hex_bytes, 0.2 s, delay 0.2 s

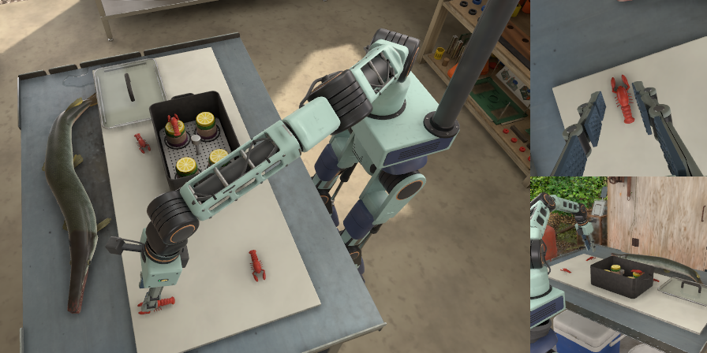R -234 865 333, -33 94 -9, -27 0 96, 40. Base. Camera 957, 1 81 59, 100 -1 0

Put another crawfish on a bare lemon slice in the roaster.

7C98048A08017FF7F2B65800800800
